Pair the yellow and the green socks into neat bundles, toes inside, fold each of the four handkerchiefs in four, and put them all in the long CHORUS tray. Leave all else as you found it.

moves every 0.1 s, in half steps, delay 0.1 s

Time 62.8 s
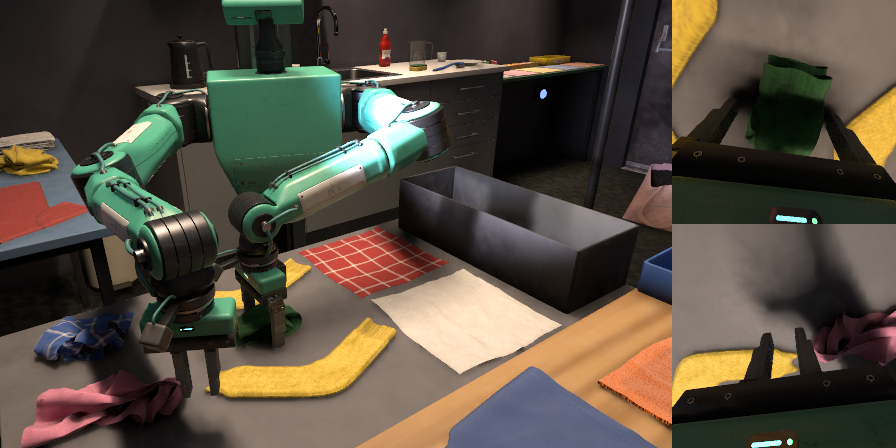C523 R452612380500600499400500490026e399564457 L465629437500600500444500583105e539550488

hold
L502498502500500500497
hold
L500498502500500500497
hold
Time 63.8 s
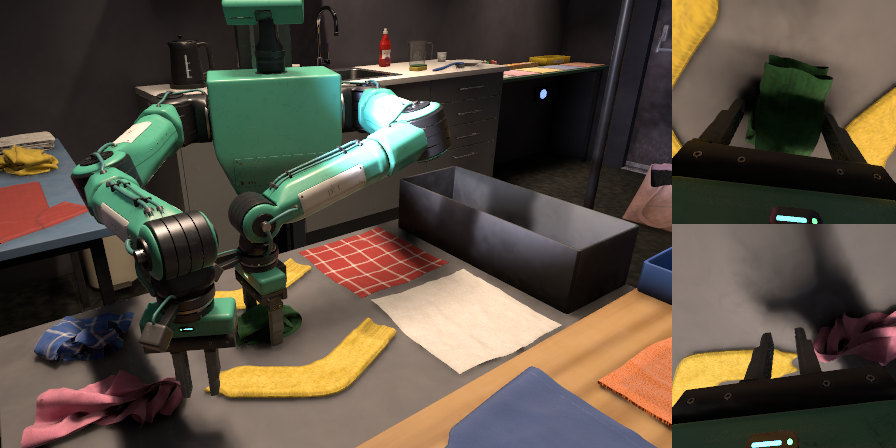C523 R452612380500600499400500490026e399564457 L465629437500600500444500583090e539550488

hold
L501498504500500500497
hold
L502498502498500500497
hold
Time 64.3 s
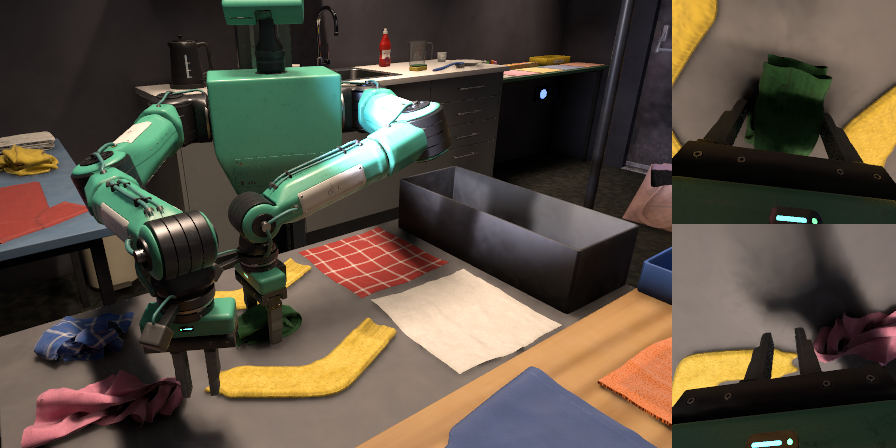C523 R452612380500600499400500490026e399564457 L465629437500600500444500583080e539550488

L500498502500500500497
hold
L500498502500500500497
hold
L502498502500500500497
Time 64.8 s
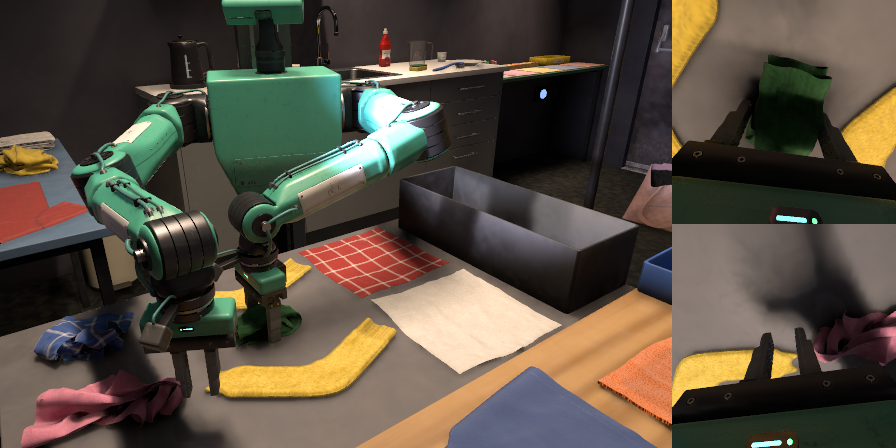C523 R452612380500600499400500490026e399564457 L465629437500600500444500583075e539550488

L500500502
L500500502500500500497
L500502502
L502502502500500500497
hold
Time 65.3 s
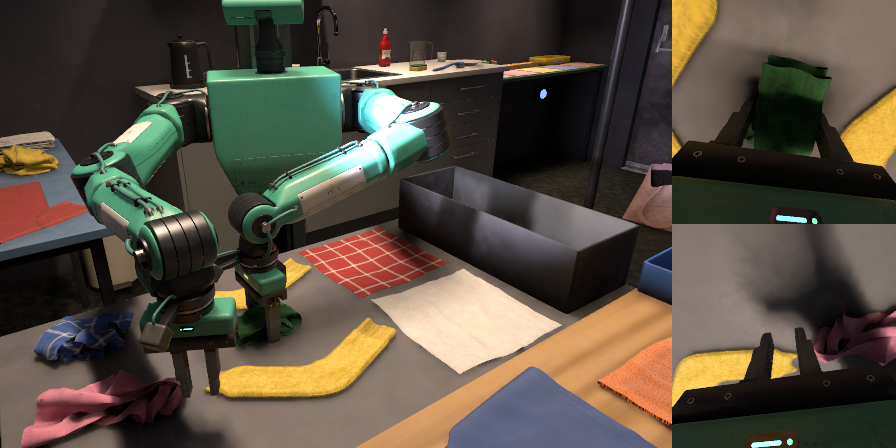C523 R452612380500600499400500490026e399564457 L465630437500600500444500583066e539550488

L500500502500500500497
hold
L500502502500500500497
hold
L501500504500500502497
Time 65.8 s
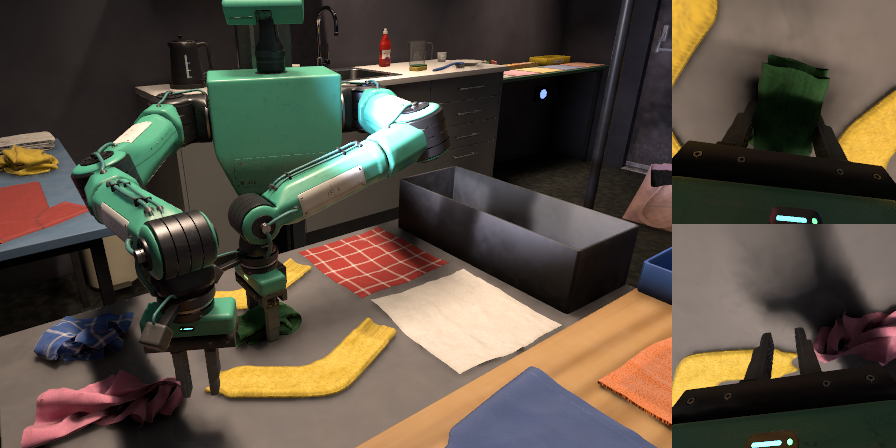C523 R452612380500600499400500490026e399564457 L465630437501600500444500583060e539550488

hold
L501502504500500500497
hold
L501500504500500500497
hold
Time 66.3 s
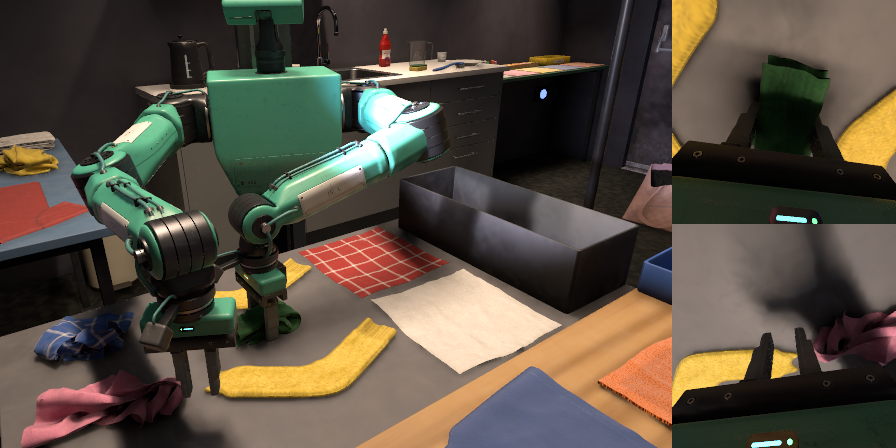C523 R452612380500600499400500490026e399564457 L465630437500600500444500583052e539550488

L500500502500500500497
hold
L500500502500500500497
hold
L500500502500500502497
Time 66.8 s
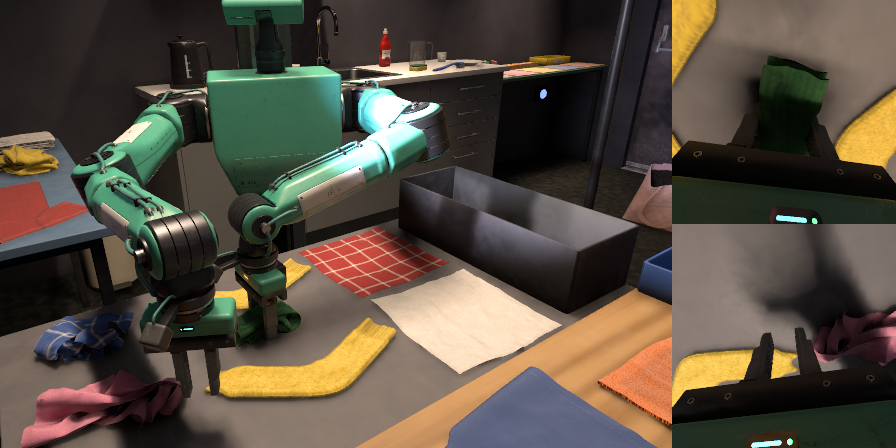C523 R452612380500600499400500490026e399564457 L465630437500600500444500583047e539550488

hold
L500502502500500500497
hold
L500500502500500500497
hold
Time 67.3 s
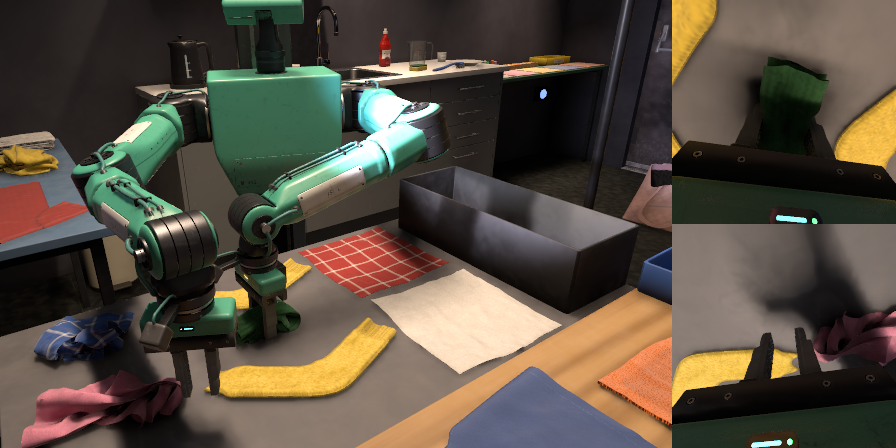C523 R452612380500600499400500490026e399564457 L465630437501600500444500583039e539551488

L500500502500500502497
hold
L500500502500500500497
hold
L500500502500500500497
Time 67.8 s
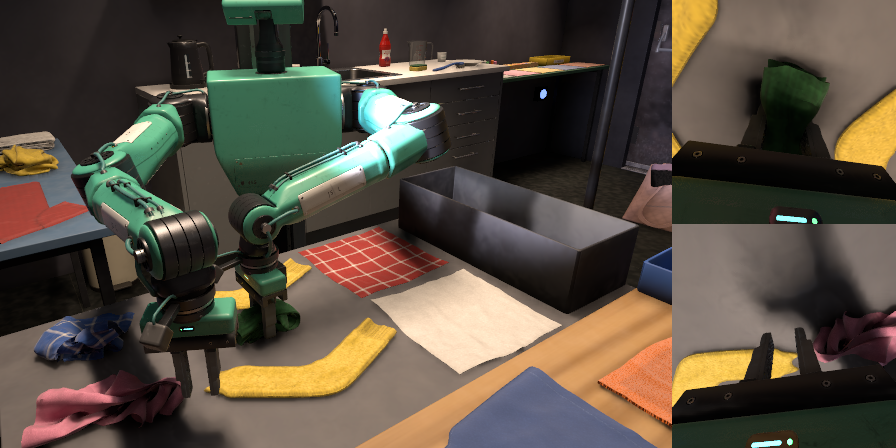C523 R452612380500600499400500490026e399564457 L465630437501600500444500583034e539551488

hold
L500500502500500502497
hold
L501500504500500500497
hold
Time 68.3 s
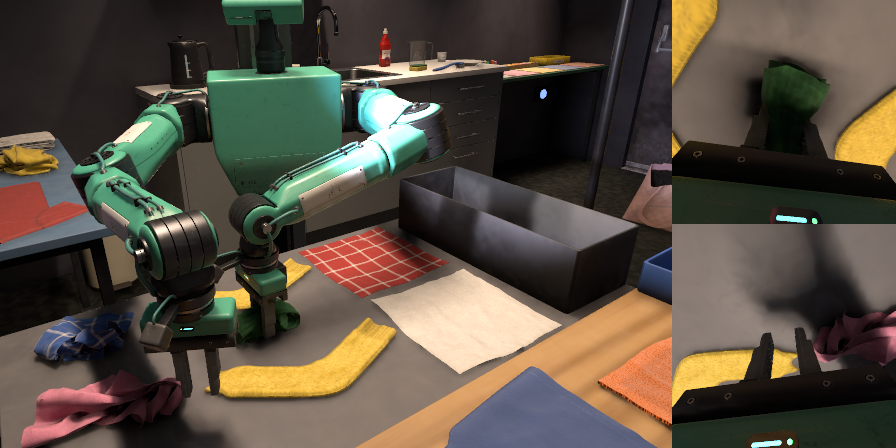C523 R452612380500600499400500490026e399564457 L465630437500600500444500583028e539551488

L501500504500500500497
hold
hold
hold
L501482504
L503460504
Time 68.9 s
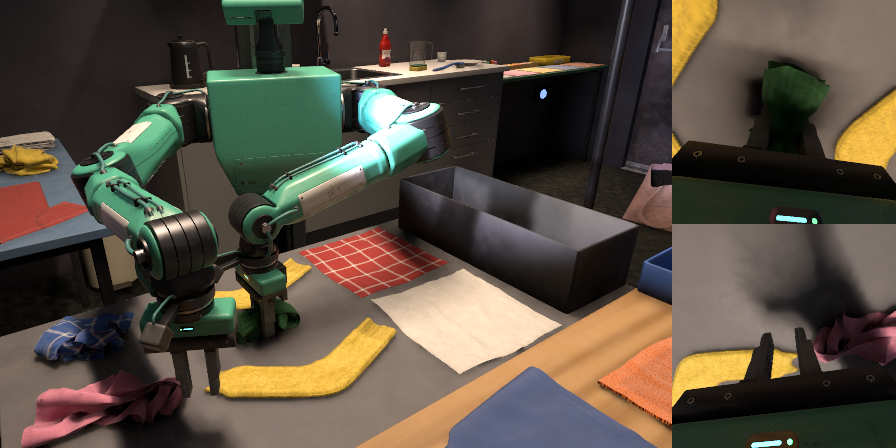C523 R452612380500600499400500490026e399564457 L465629437500600500444500583026e539550488

L507434505
L514418508498502502500e520458509
L521414513e524450512
L527414514500500500500
L542426517500500498500
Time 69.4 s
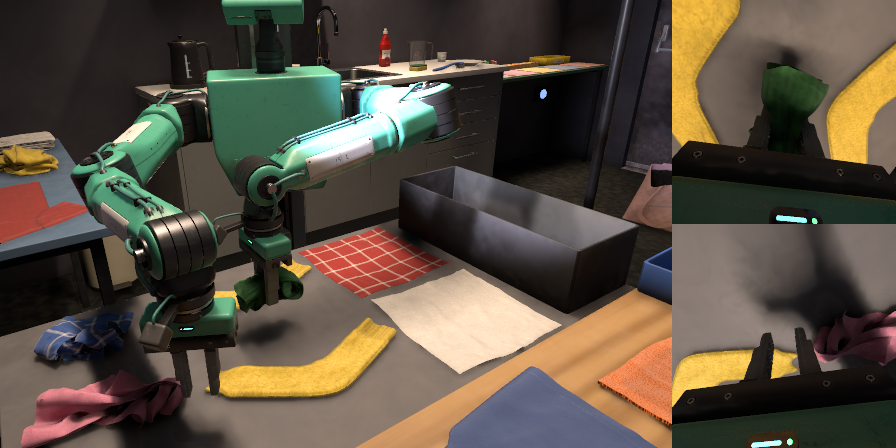C523 R452612380500600499400500490026e399564457 L468612439499600499444500583026e544541490

L556438519499500496500
L569450522
L575454521500500498500
L577462521500500498500e559476532
L579464523499500496500
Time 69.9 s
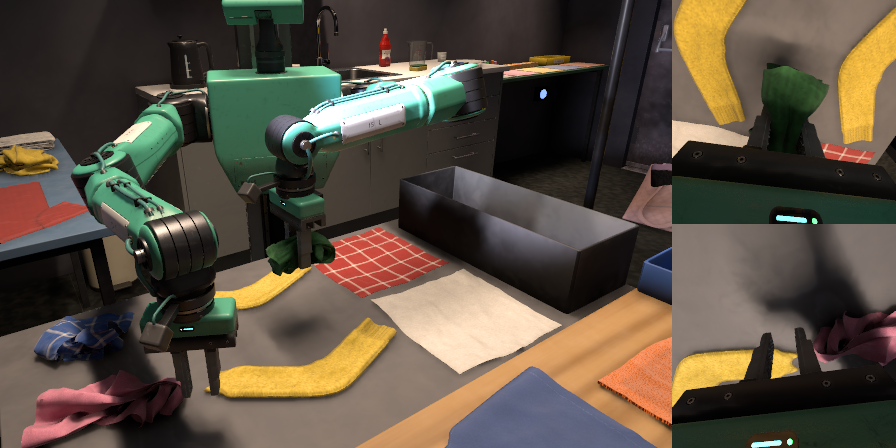C523 R452612380500600499400500490026e399564457 L484598443501600499444502583026e557533497

L579466523
L581468522500500498500
L579474521500500498500
L551482515e533492525
L517492507500500498500
